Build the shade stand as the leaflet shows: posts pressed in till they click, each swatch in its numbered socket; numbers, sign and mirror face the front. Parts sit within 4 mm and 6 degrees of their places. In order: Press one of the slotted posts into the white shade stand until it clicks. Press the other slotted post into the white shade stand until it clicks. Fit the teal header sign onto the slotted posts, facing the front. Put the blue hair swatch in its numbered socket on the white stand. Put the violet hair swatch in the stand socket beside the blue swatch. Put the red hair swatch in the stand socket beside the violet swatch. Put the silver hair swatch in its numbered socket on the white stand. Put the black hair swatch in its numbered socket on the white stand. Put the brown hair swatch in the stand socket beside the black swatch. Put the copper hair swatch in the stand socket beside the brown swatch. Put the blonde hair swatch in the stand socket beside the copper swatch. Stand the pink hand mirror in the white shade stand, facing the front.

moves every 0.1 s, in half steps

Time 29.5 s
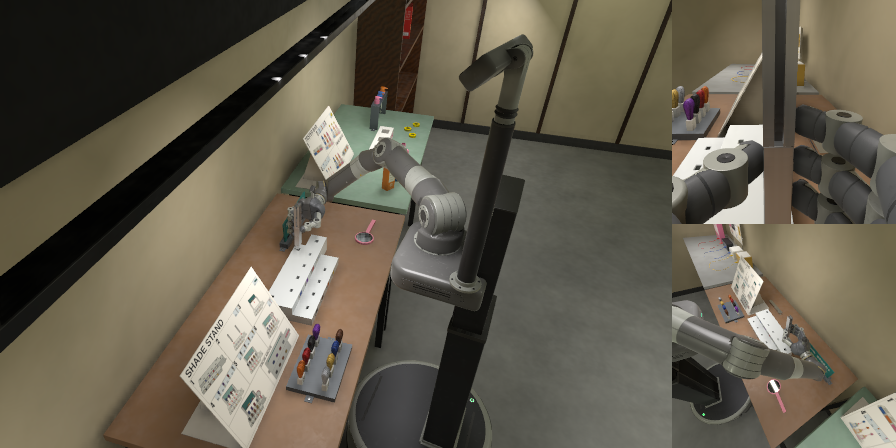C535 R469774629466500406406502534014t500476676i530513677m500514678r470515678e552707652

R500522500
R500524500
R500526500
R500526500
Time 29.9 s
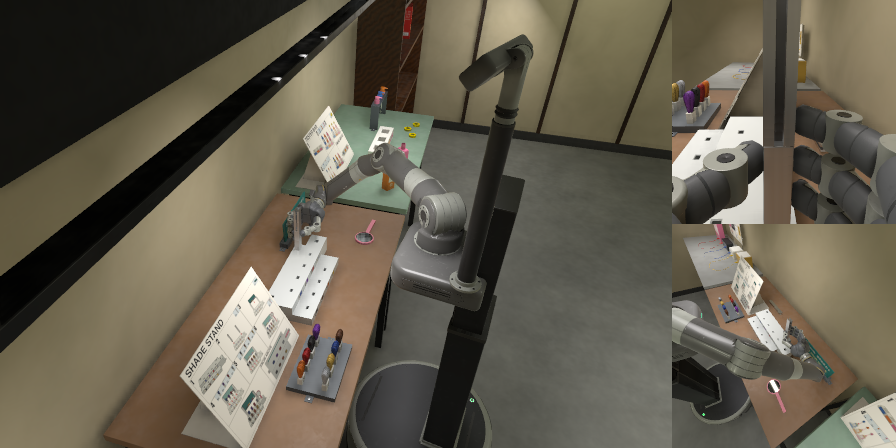C535 R469779629466500406406503534014t500476676i530513677m500514678r470514678e551712651

R500526500
R503534499t500518494m500490496
Rt500520492i500491496r500490496
hold
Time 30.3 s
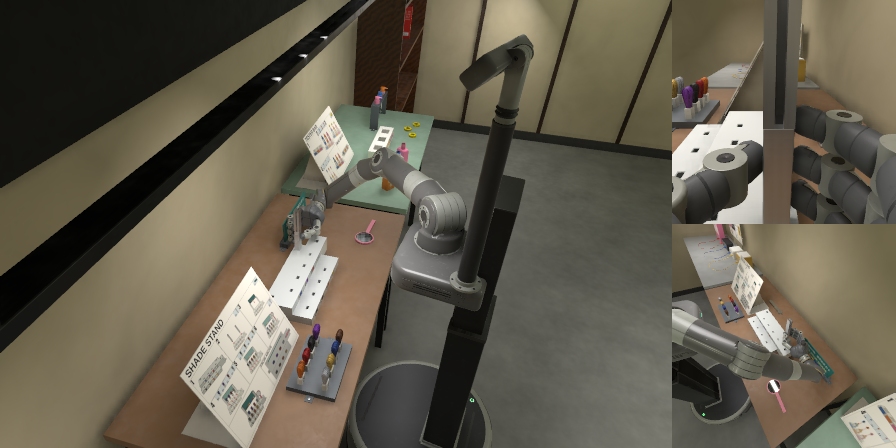C535 R469782629466499406406503534014t500476676i530513677m500513678r470514678e551716651

R503502499
R501490498
R500480500
R500474500
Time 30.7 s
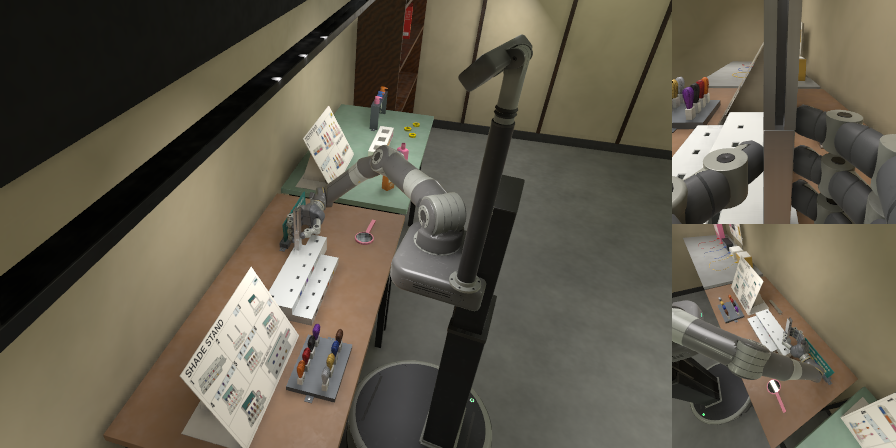C535 R469780629466500406406503534014t500476675i530513677m500514678r470514678e551713651

hold
R500496500i500490496r500489496
hold
hold
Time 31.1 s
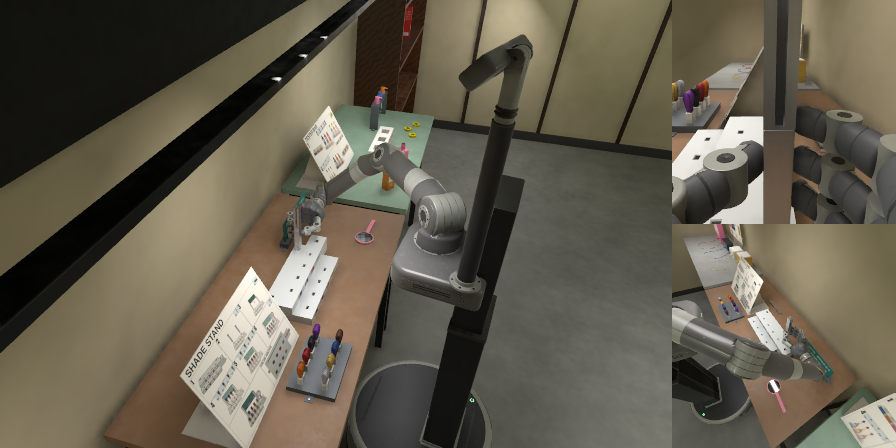C535 R469778629466500406406503534014t500476675i530513677m500514678r470514678e552711651

R500484500
R500472500
hold
R500504500
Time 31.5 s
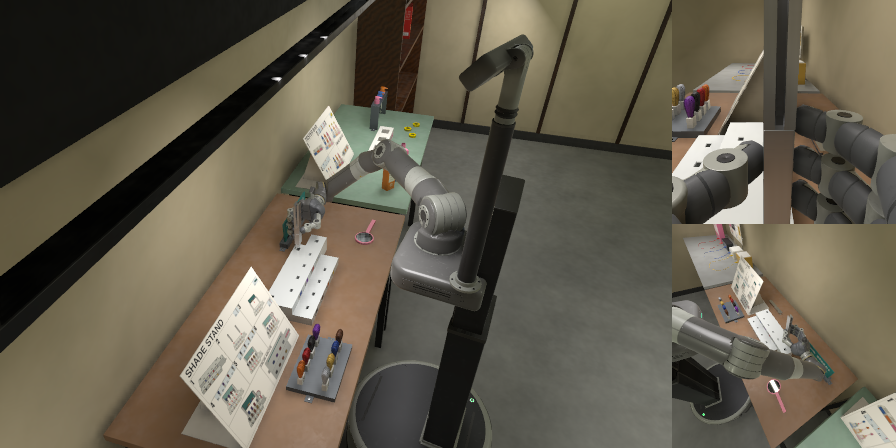C535 R469775629466500406406502534014t500476675i530513677m500514678r470514678e552708652

R500520500
R500528500
R501532498
R500532500
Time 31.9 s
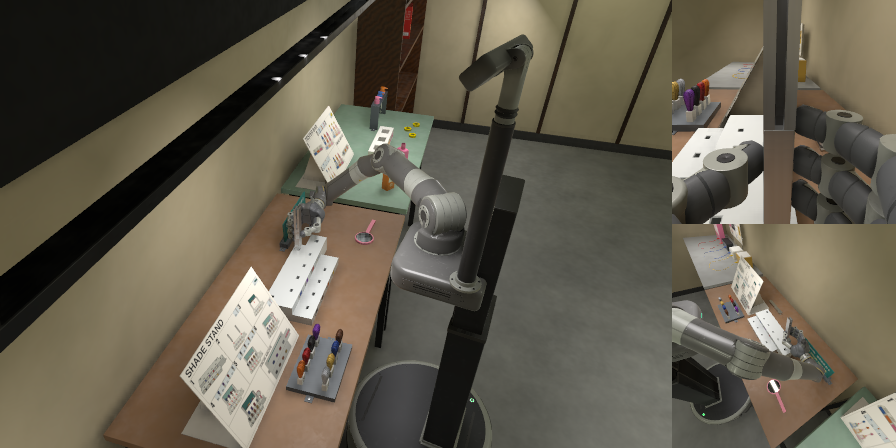C535 R469780629466500406406502534014t500476675i530513677m500514678r470514678e551713651

R500530500
R500526500501500498500
R503526499
R501518498
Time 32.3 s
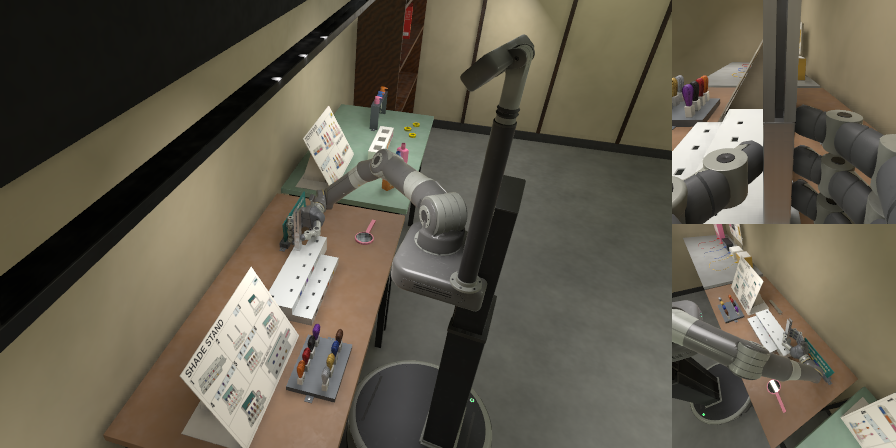C535 R469784629466499406406503534014t500476676i530513677m500513678r470514678e550717650

R501504498
R500494500
R500486500
R500478500
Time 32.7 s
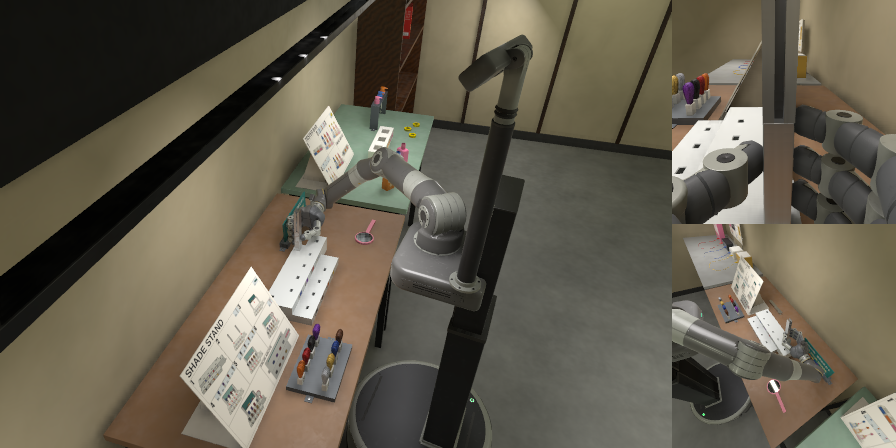C535 R469783629466501406406503534014t500476675i530513677m500514678r470514678e551715651

R500478500
hold
hold
hold
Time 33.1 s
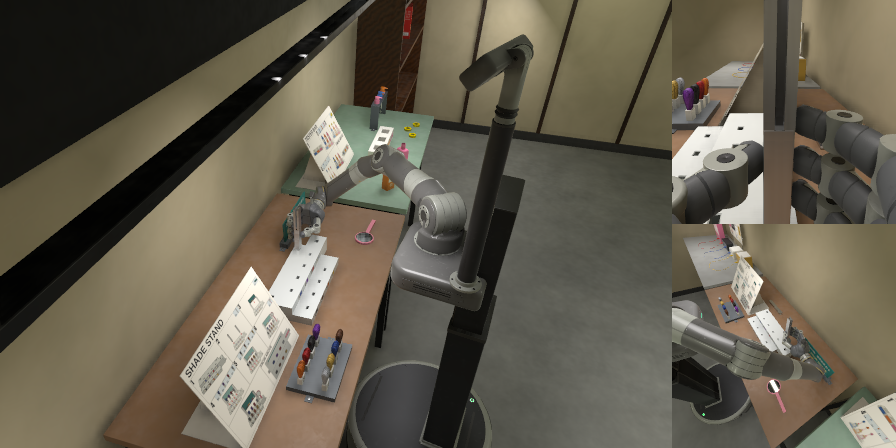C535 R469780629466500406406503534014t500476675i530513677m500514678r470514678e551713651

hold
hold
hold
R502502501
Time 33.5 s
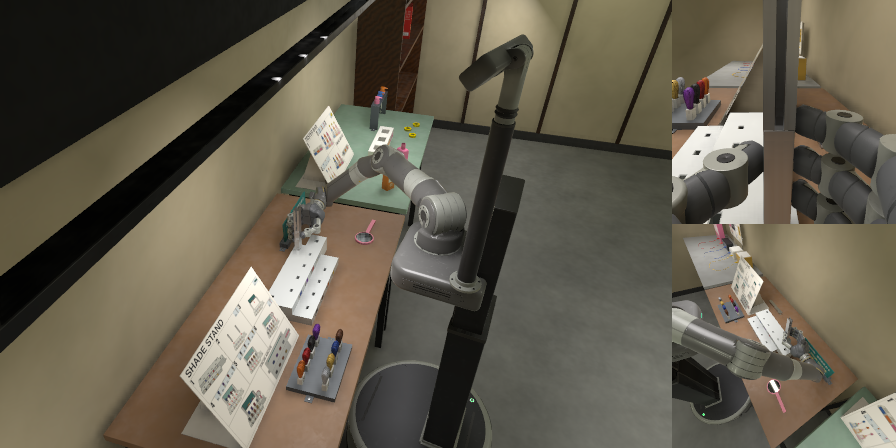C535 R469780629466500406406503534014t500476675i530513677m500514678r470514678e551713651

hold
hold
R501500498
hold
R500498500
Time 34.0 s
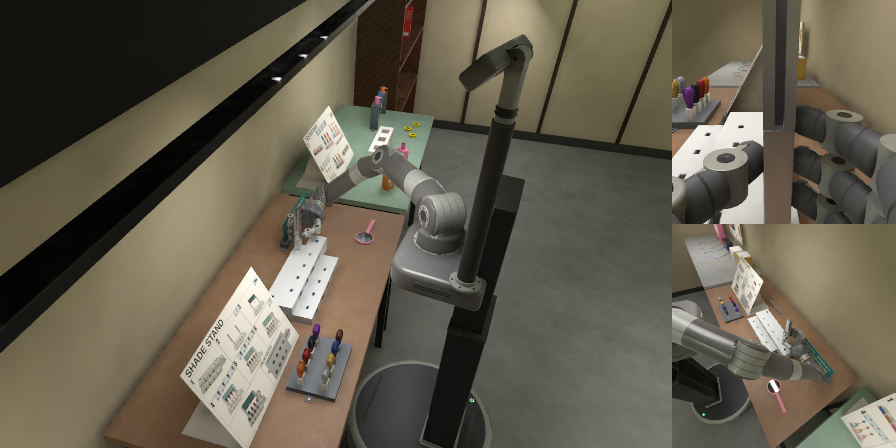C535 R469781629466500406406503534014t500476675i530513677m500514678r470514678e551713651

R500494500
hold
hold
hold
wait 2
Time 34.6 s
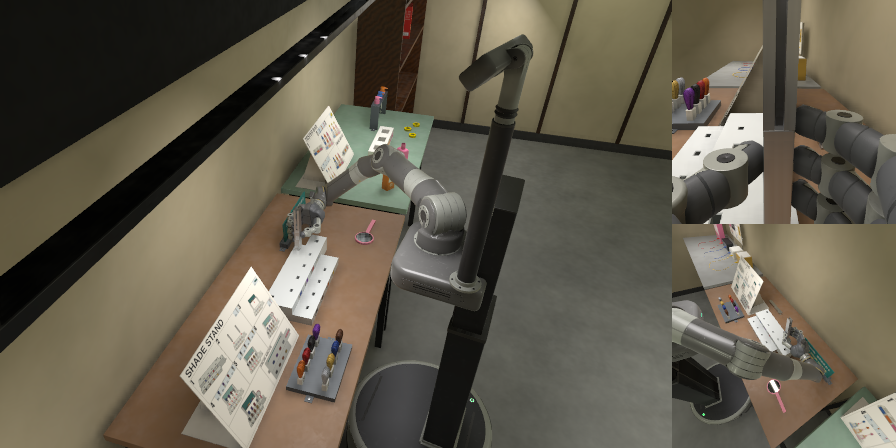C535 R469780629466500406406503534014t500476675i530513677m500514678r470514678e551713651

R500496500
hold
hold
hold
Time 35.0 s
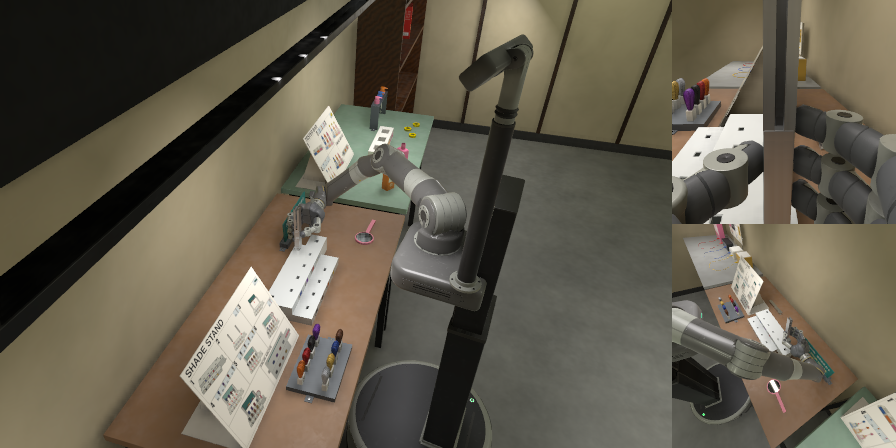C535 R469780629466500406406503534014t500476675i530513677m500514678r470514678e551712651

R501492498
R501486498
R500484500501500503500
R500486500
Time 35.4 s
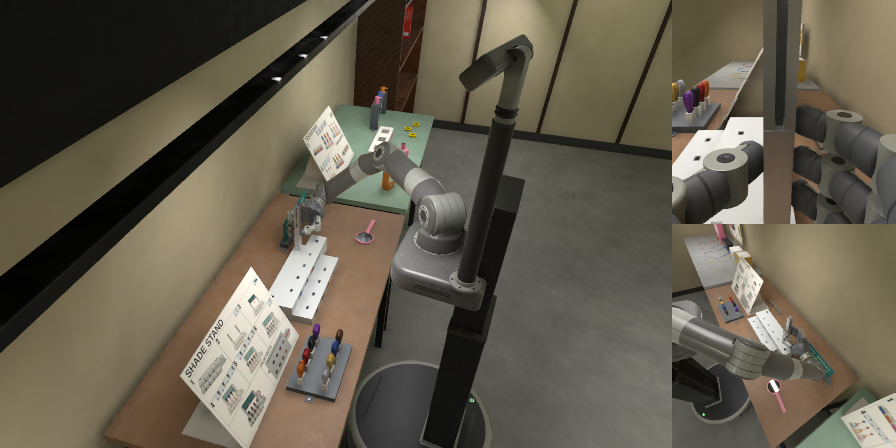C535 R469777629466500406406502534014t500476675i530513677m500514678r470514678e552710652

R500500500
R500516500
R501526498
R500528500
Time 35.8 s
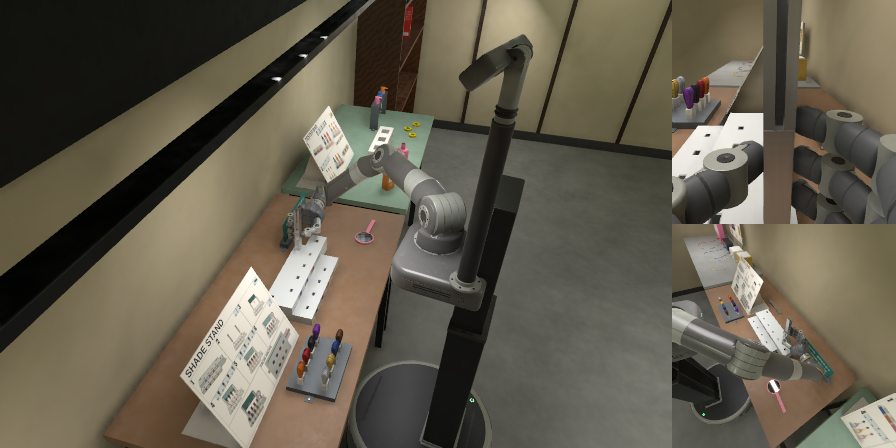C535 R469781629466500406406502534014t500476675i530513677m500514678r470514678e552713651

R500528500
R500524500
R503522499
hold
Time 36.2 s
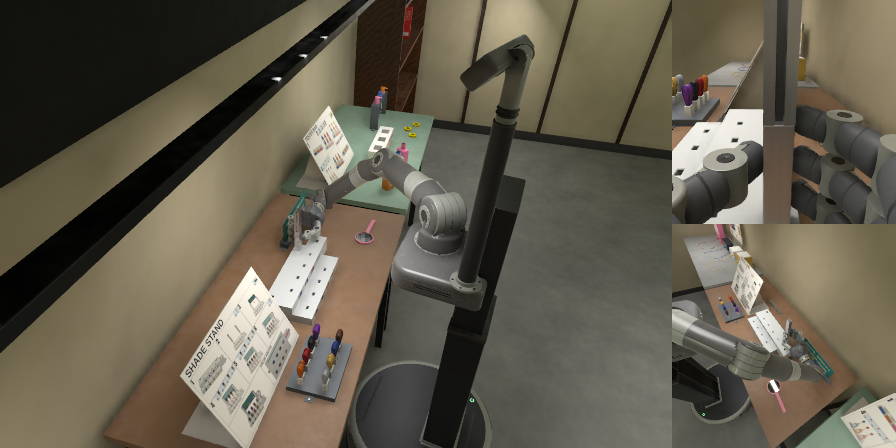C535 R469783629466499406406502534014t500476675i530513677m500513678r470514678e551717651

hold
hold
R501502498
R501492498
R500492500
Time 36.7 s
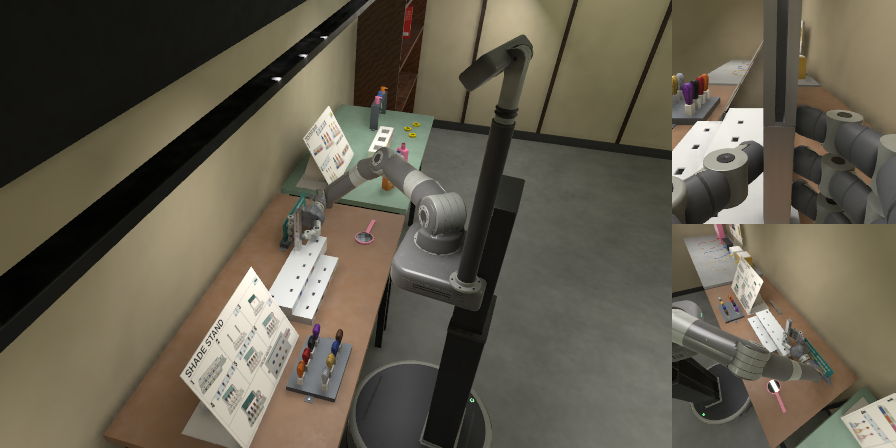C535 R469783629466500406406502534014t500476675i530513677m500514678r470514678e551715651

R500492500
hold
hold
Rt500510496i500495498m500495498r500495498
Rt500501500i500499500m500499500r500499500
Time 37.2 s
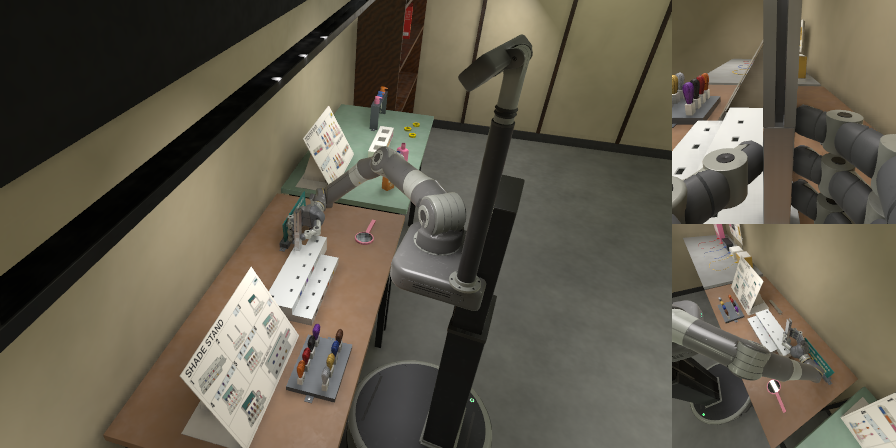C535 R469783629466501406406502534015t500476675i530513677m500514678r470514678e551715651

Rt500499500i500501500m500501500r500501500
Rt500498500i500503500m500503500r500503500
Rt500497500i500504500m500504500r500504500
Rt500492500i500512500m500512500r500512500
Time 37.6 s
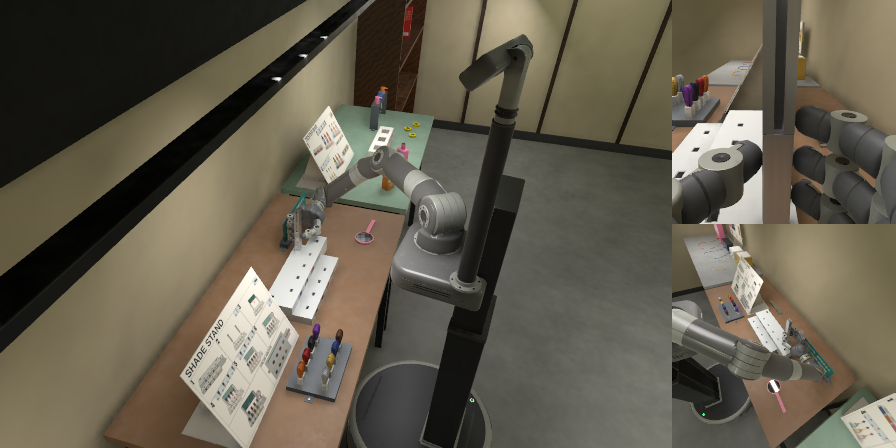C535 R469781629466500406406502534022t500472676i530517678m500517678r470518678e551714651

Rt500490500i500514500m500513500r500513500
Rt500494500
Rt500500499
Rt500503500
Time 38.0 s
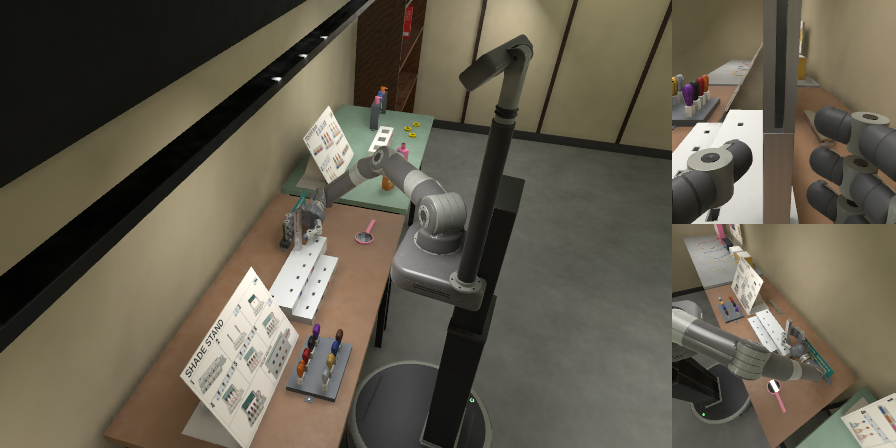C535 R469782629466500406406502534040t500466676i530529678m500529678r470529678e551714651

R503500505m500501500
R506500514
R510500526
R514500536
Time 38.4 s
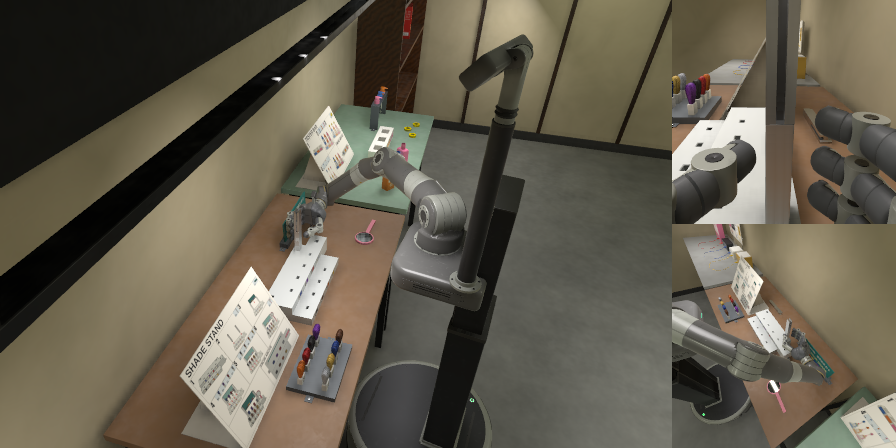C535 R471782633466500406406502534038t500468676i530530678m500530678r470530678e552716651

R513500538
R510500528
R505500516
hold
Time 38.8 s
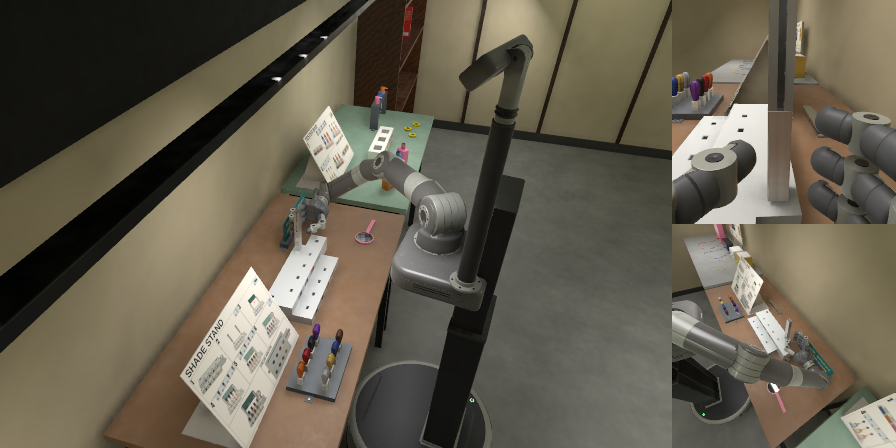C535 R473782639466501406406502534038t500468676i530530678m500530678r470530678e552719651

hold
hold
hold
B496500500
B485500500
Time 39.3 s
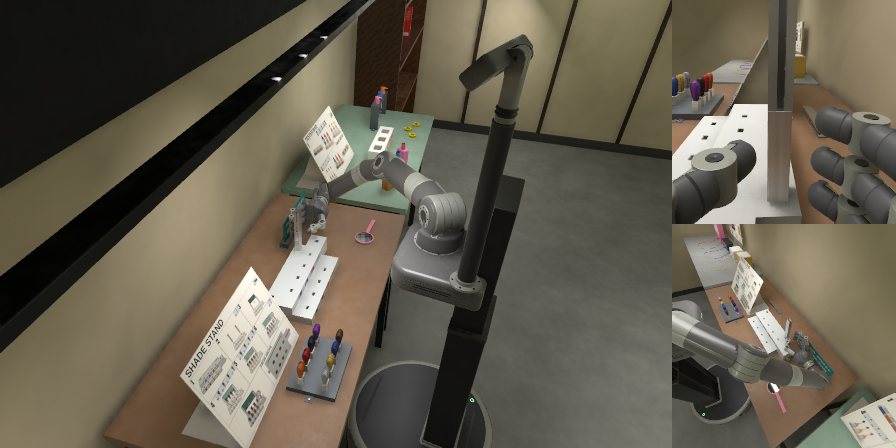C535 R472782638466500406406502534038t500468676i530530678m500530678r470530678e552720651

R503498499 B475500497
B474500491
B484501490
hold
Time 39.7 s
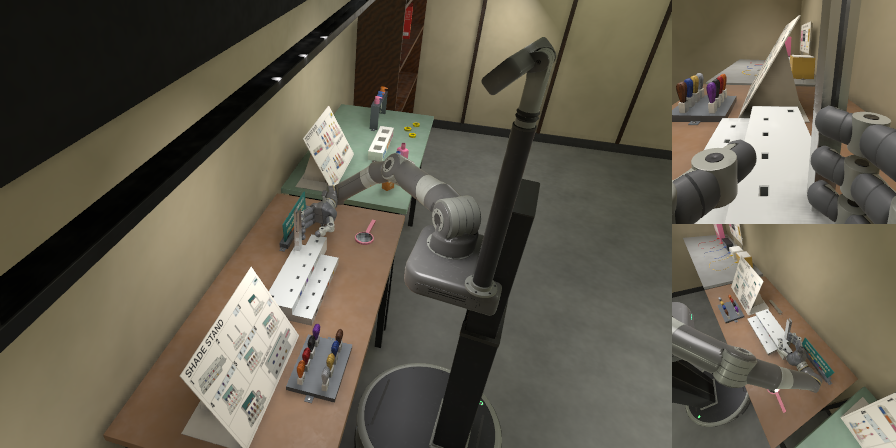C535 R482781634466500406406502534038t500468676i530530678m500530678r470530678e561720647

hold
hold
hold
hold
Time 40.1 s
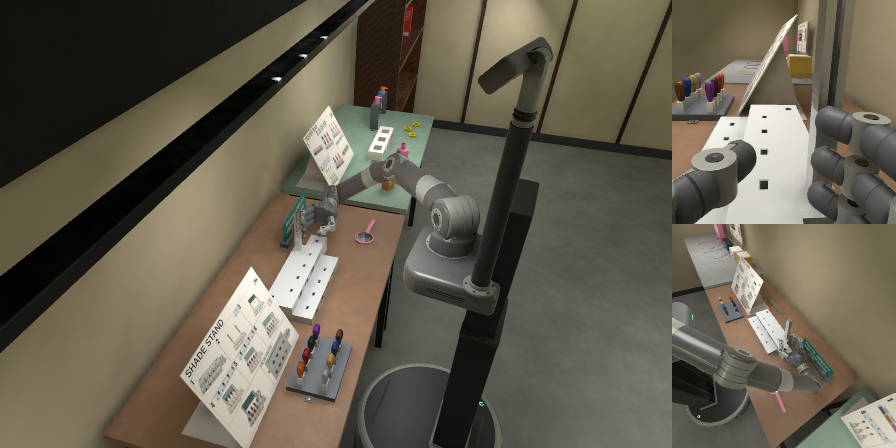C535 R482782635466500406406502534038t500468676i530530678m500530678r470530678e562720647

hold
hold
hold
hold
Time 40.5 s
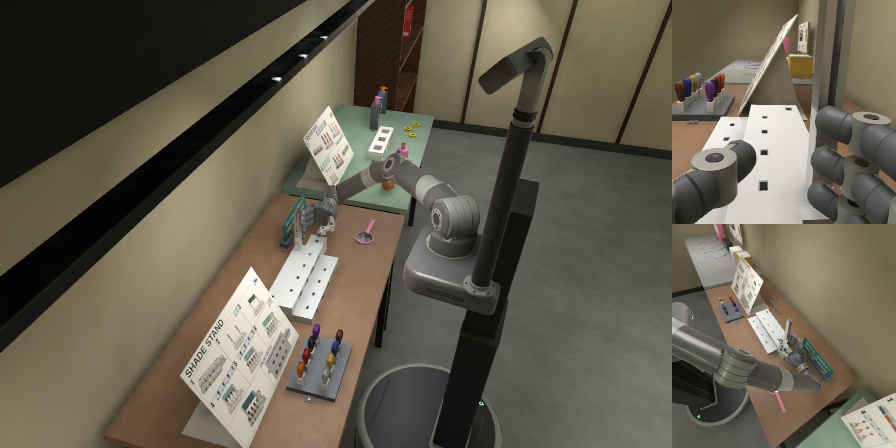C535 R482782635466500406406502534038t500468676i530530678m500530678r470530678e561720647

R497484510504500499500t500499500m500501500r500501500 B500500500
R491464520511500497500
R486438531520502496500
R478420537527502494500
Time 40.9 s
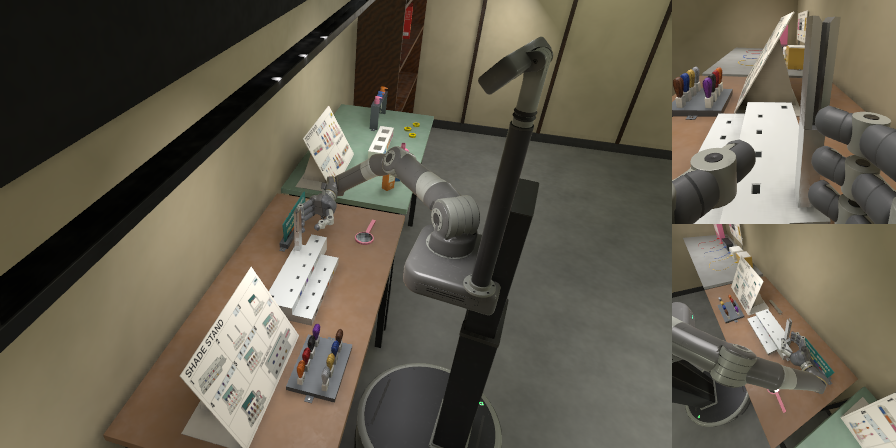C535 R480774639466509407406501535040t500467676i530530678m500530678r470531678e561710648

R467408531530502493500
R455402517532502493500
R447406496532502493500
R441414475532502493500
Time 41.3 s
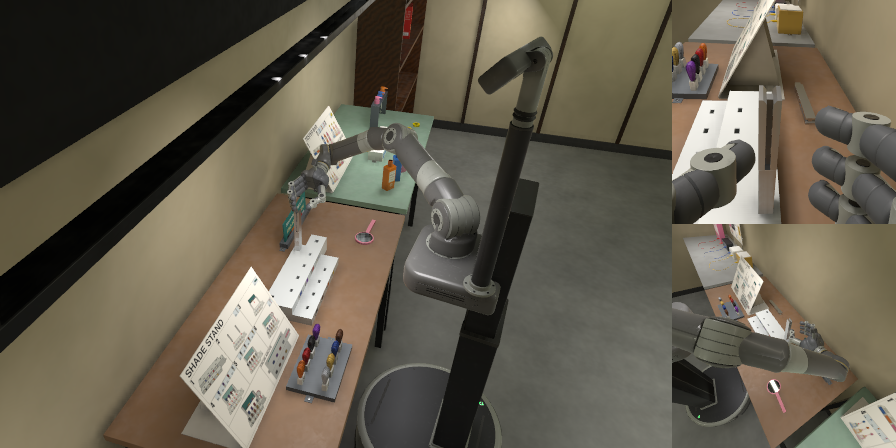C535 R470754643465532412407497536040t500467676i530530678m500530678r470531678e558686644

R435430454532500493500
R430446438532500493500
R432464424532502493500
R437480415532502493500
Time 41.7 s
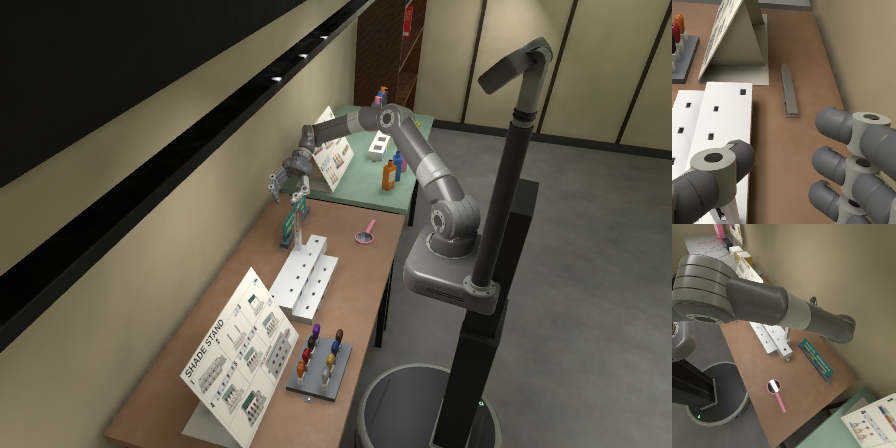C535 R455742630467554423407494535040t500467676i530530678m500530678r470531678e552664632

R439496409532500493500
R441508410532500493500
R445522409532500493500
R452530409532500493500
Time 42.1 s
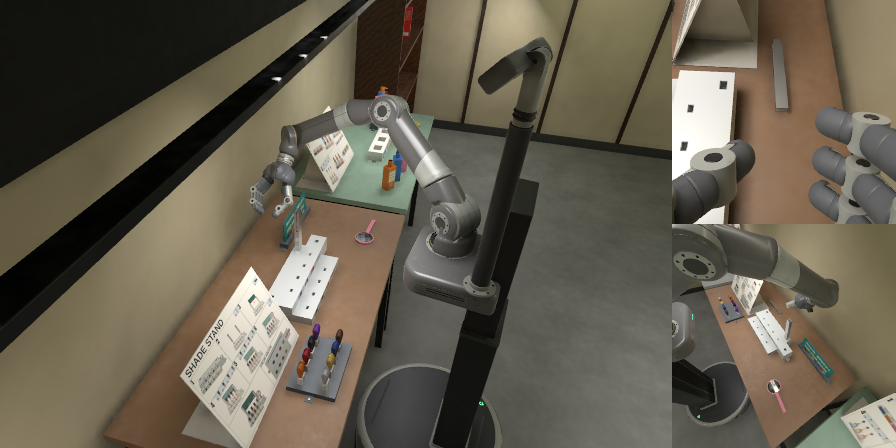C535 R442744610471573438406491533040t500467676i530530678m500531678r470531678e543651616

R455538410530500493500
R459546411530500491500
R462556414532500491500
R464562415532498491500
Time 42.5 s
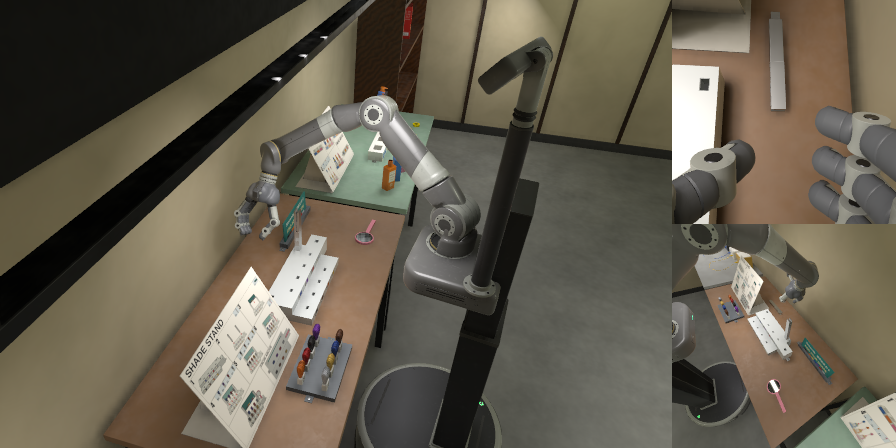C535 R433755591477587456405490530040t500467676i530530678m500531678r470531678e533647600

R469564419532498491500
R470570423532500491500
R474576424532498491500
R477580428532498491500
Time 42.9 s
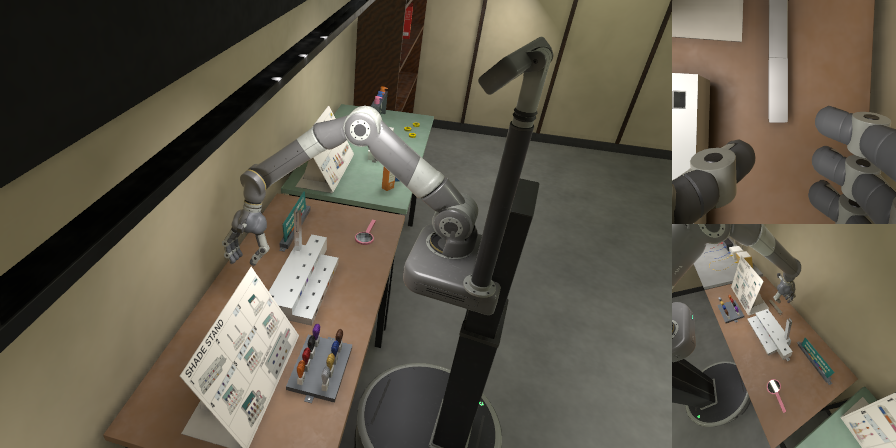C535 R426771574484596477404490526040t500467676i530530678m500531678r470531678e520650581

R480584431532498491500
R483584436530498491500
R485580449524500491500
R490572467518500495500
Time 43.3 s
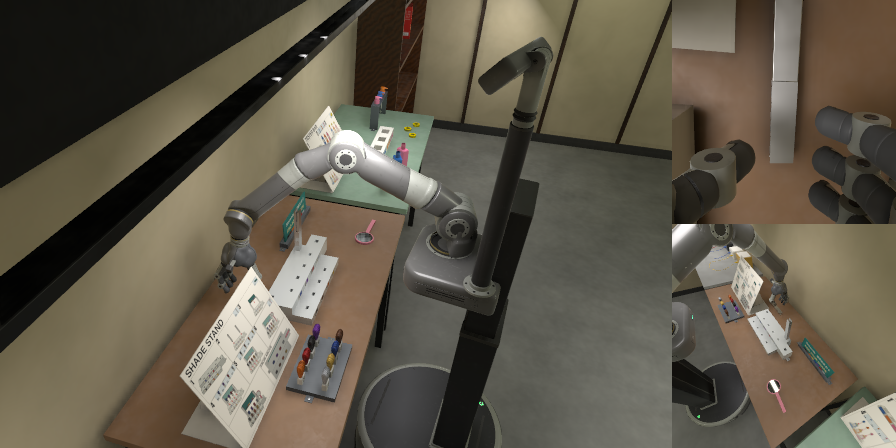C535 R422789560491600498403492524040t500467676i530530678m500531678r470531678e508662561

R494560486
R499544497
R499522504502500501500
hold
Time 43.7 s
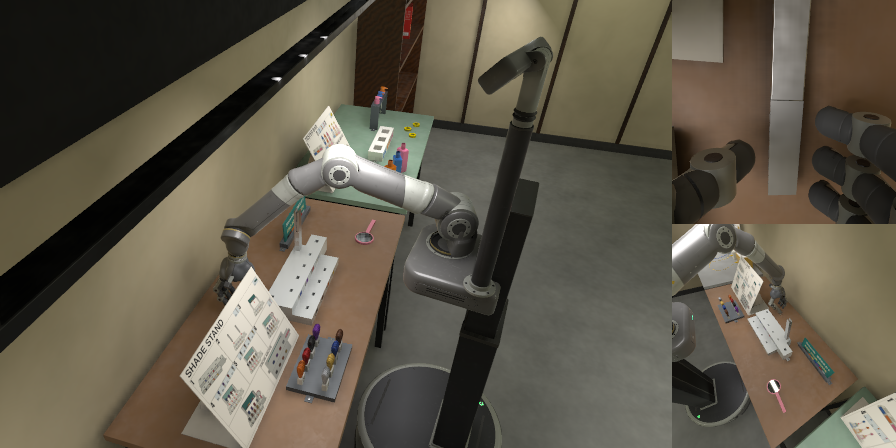C535 R421799559491600502403491523040t500467676i530530678m500531678r470531678e505669557

R501500498
hold
R502502501
R500510500
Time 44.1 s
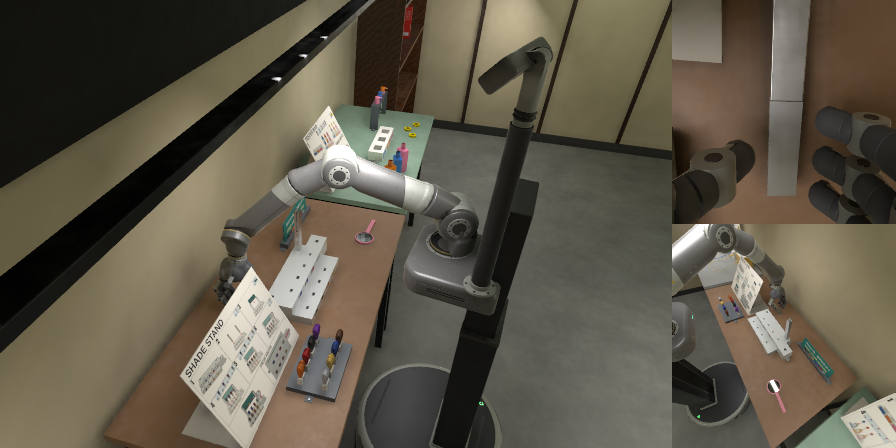C535 R421799558491600503403491523040t500467676i530530678m500531678r470531678e505669557

R498520499
R498528499
R496530499
R496526499
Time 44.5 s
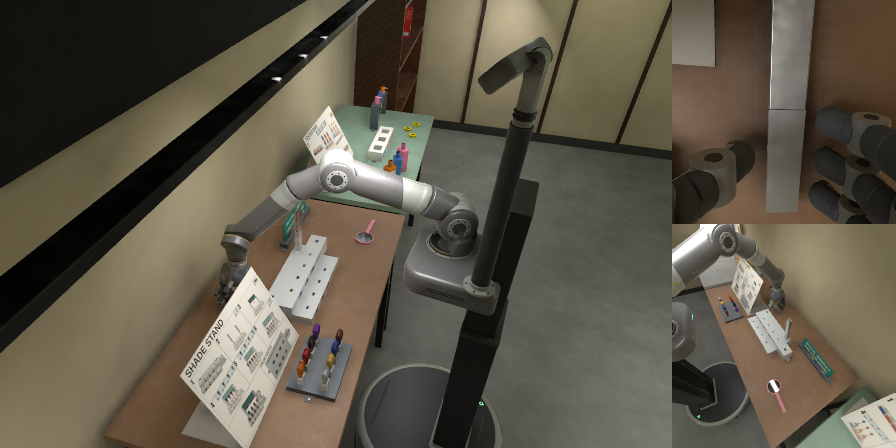C535 R421804558491600503403491523040t500467676i530530678m500531678r470531678e503673557

R498522499
R500512500
Ri500501500
hold
hold
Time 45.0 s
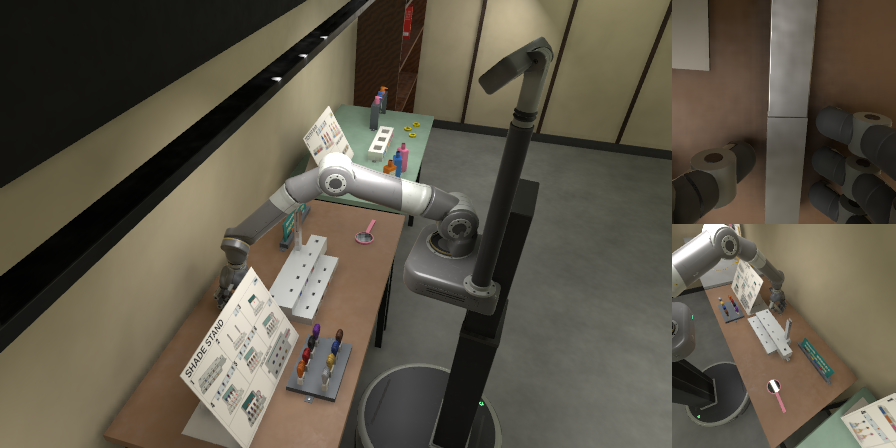C535 R420807558492600502403491523039t500468676i530530678m500531678r470531678e502675557

Rt500508500i500492500m500492500r500491499
Rt500511500i500489500m500488500r500487499
Rt500511500i500489500m500488500r500488500
Rt500503500i500499500m500499500r500499500
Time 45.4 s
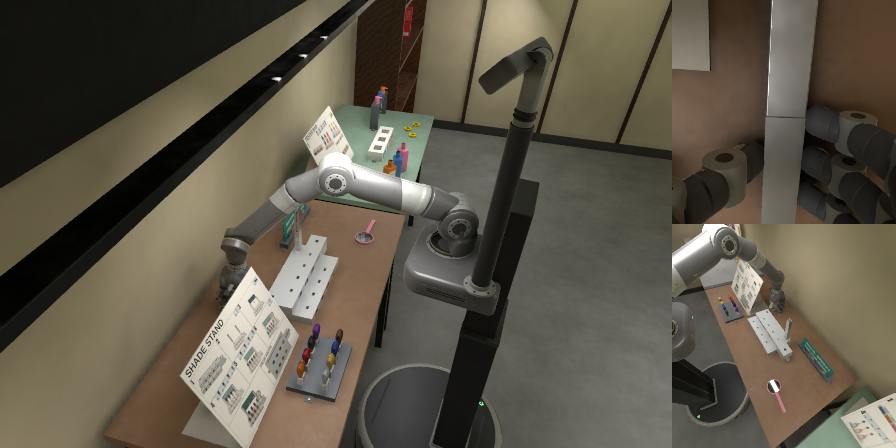C535 R420807558492600502403491523023t500475676i530521678m500521678r470520678e502675557

Rt500514494i500495497m500495497r500495497
R499506502500500500500t500529486i500487494m500487494r500487494
Rt500536480i500481492m500481492r500481492
hold
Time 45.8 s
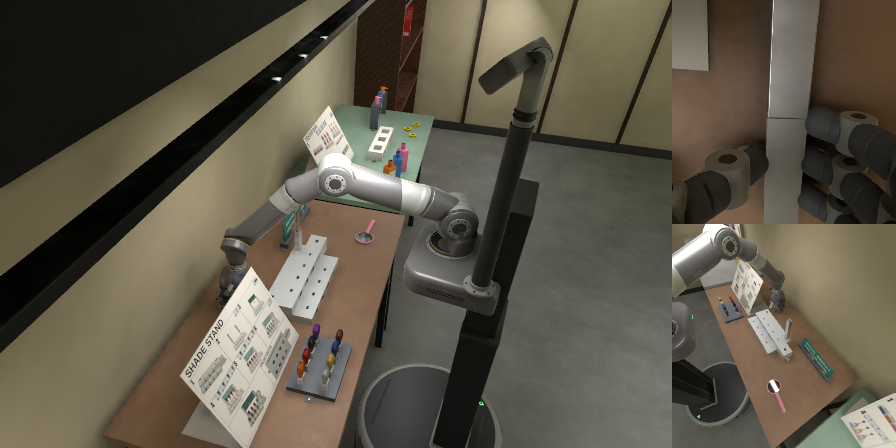C535 R420807558492600502403492523019t500478674i530521677m500521677r470521677e502675557

R500492500t500535481i500480493m500479492r500479492
R500474500
R497452501499496508500
R494432504498490518500
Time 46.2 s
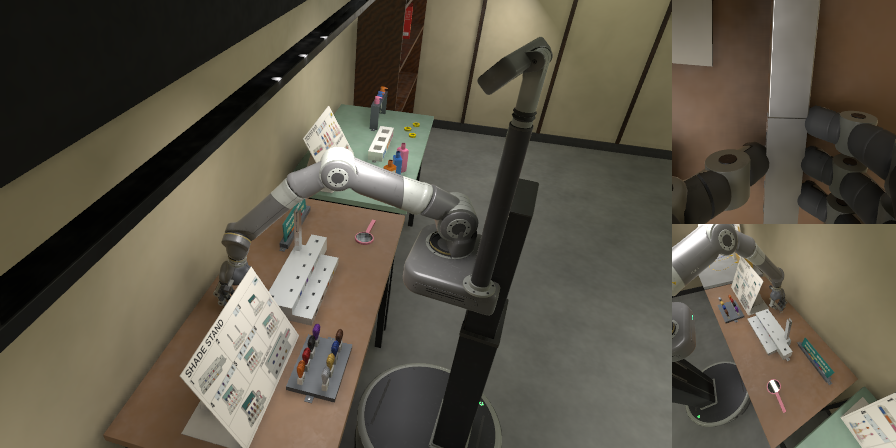C535 R420800558487599502403487521019t500478674i530521677m500521677r470520677e504670557

R492424506498488527500
R489422507498486531500
R488424505502486534500
R490424505504486535500
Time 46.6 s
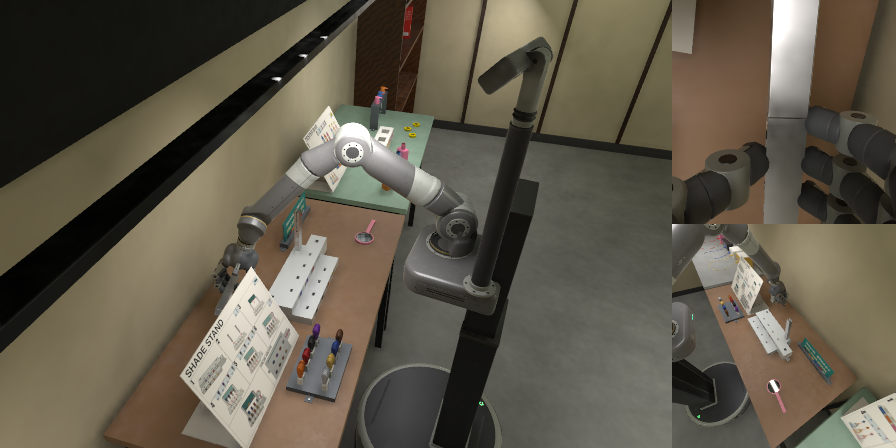C535 R417783559463593500408463510019t500478674i530521677m500521677r470520677e514653561

R492424506506488533500
R492426506506490533500
R492428504509490532500
R492428506512490533500
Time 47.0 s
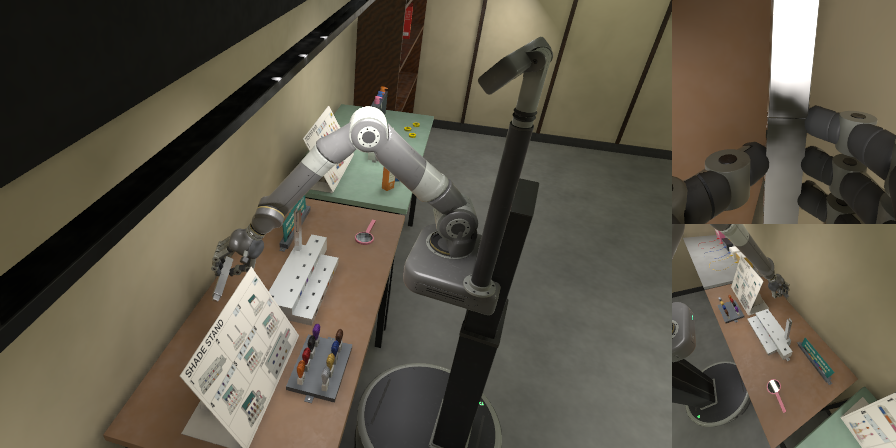C535 R414766561441580501420441500019t500478674i530521677m500521677r470520677e524641560

R493428502514492534500
R495430503515492532500
R495428503517494533500
R496428505517496533500
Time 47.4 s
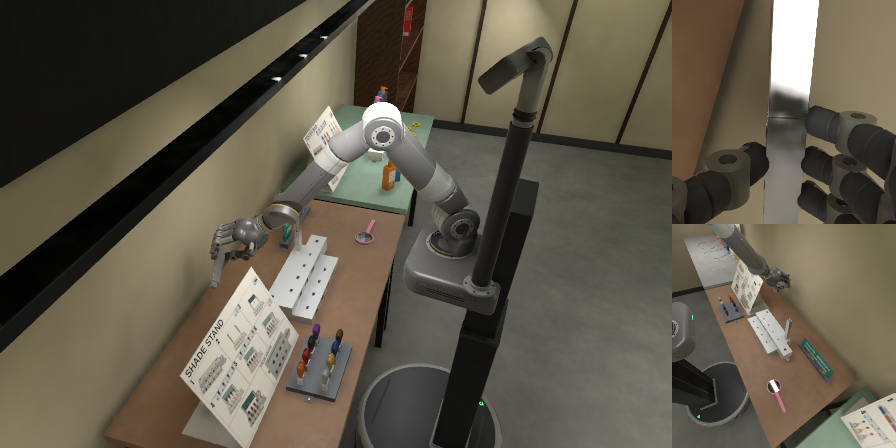C535 R413750561422563506437423487019t500478674i530521677m500521677r470520677e532634549

R499430504519496531500
R503432505522496530500
R505432504524498531500
R510432503524500529500
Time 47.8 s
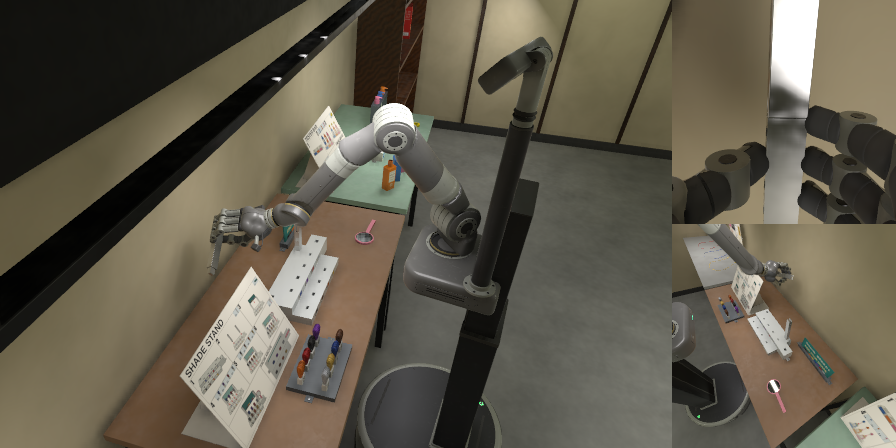C535 R413733562410541512457414472019t500478674i530521677m500521677r470520677e538631539

R516436501525500527500
R525440500527500526500
R538450500530500524500
R552464496531500521500
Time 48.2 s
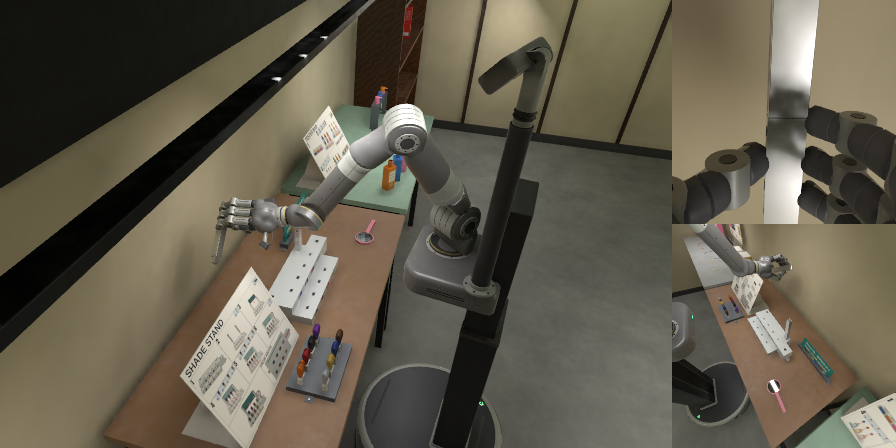C535 R420721562404521518473416453019t500478674i530521677m500521677r470520677e544628532

R561488494533502515500
R565514494537502510500
R562534490539500504500
R556546491537500501500t500534482i500479492
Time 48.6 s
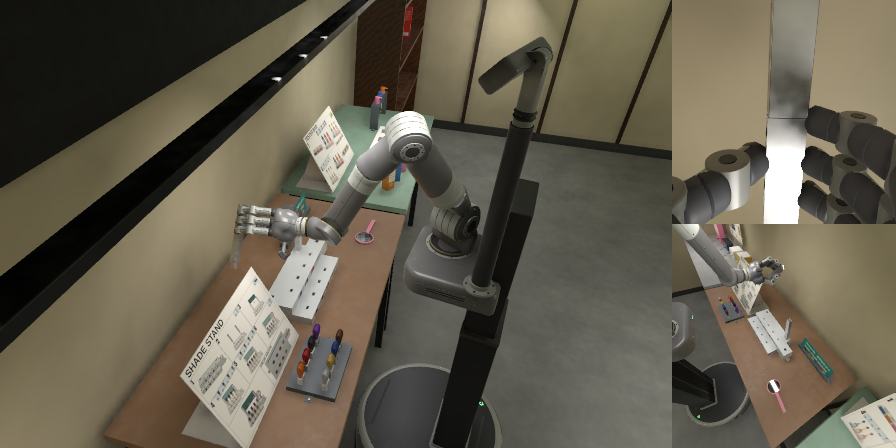C535 R434724561403510522477431432019t500478674i530521677m500521677r470520677e545630525

R549552491536498499500
R545552491537498497500
R540552492537498497500
R537552491537498497500
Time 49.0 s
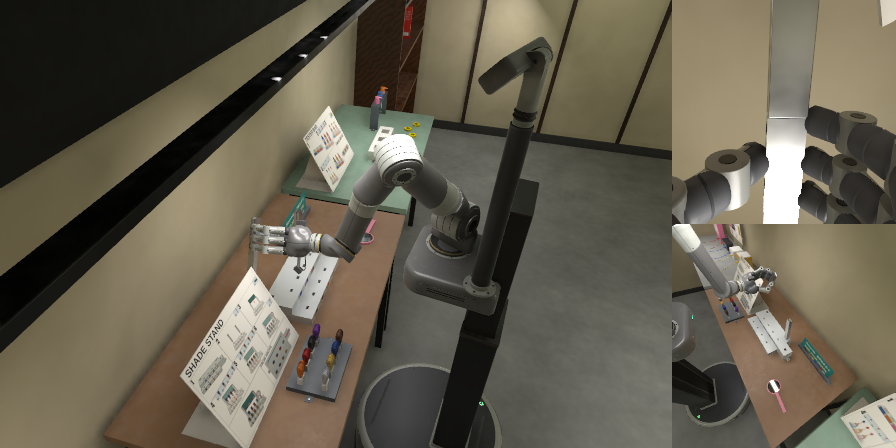C535 R444735559403505523478453415019t500478674i530521677m500521677r470520677e539640514

R536552493537498497500
R533550494537496497500
R531550495535496496500
R529550495535496496500
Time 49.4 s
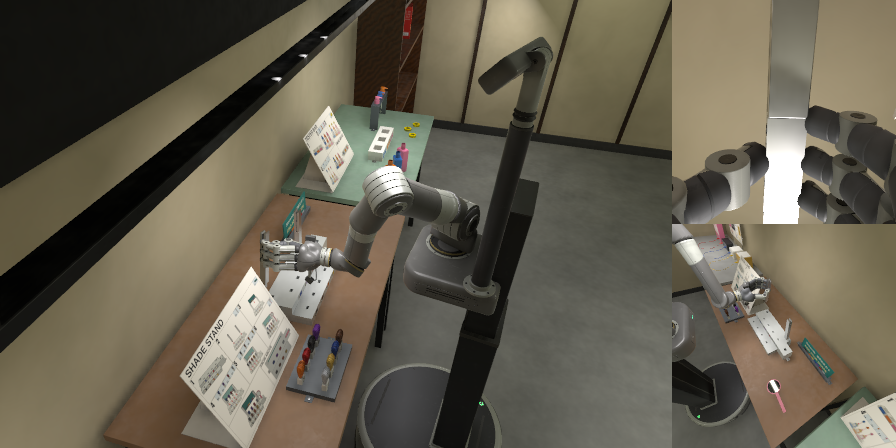C535 R451746557402502521479479404019t500478674i530521677m500521677r470520677e533655502

R527550494535496496500
R523550495533496496500
R511546499522496497500
R495540503509498499500
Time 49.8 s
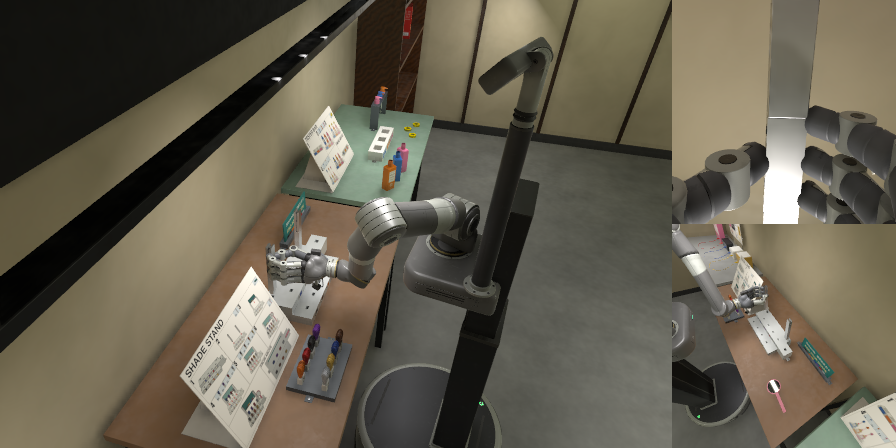C535 R455757557402501518482500402019t500478674i530521677m500521677r470520677e530671493

R490530505
R495512503
hold
R500498500
